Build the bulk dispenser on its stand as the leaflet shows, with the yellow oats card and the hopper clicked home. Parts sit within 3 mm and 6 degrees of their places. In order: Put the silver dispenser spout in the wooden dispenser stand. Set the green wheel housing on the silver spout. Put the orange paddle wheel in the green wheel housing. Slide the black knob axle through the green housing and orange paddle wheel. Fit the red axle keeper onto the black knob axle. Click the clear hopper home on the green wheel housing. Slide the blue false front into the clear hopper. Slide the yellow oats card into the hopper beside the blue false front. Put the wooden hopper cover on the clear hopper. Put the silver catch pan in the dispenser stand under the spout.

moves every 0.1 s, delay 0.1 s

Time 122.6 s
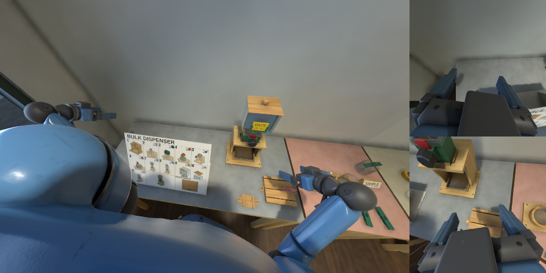C552 R594646310487576563598500521094e561655230 L375620378530565570592500461094e406634299

hold
R501500500
hold
hold
hold
hold
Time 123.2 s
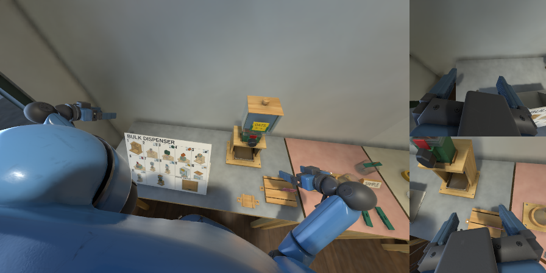C552 R594646310487577563598500521094e562655230 L375620378530565570592500461094e406634299

hold
hold
hold
hold
hold
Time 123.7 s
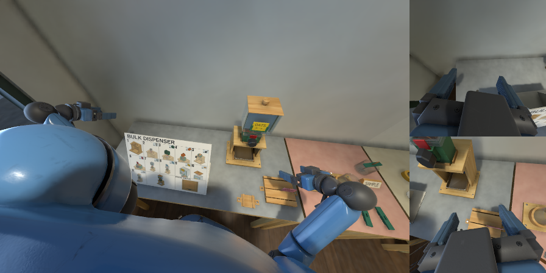C552 R594646310487577563598500521094e562655230 L375620378530565570592500461094e406634299

done
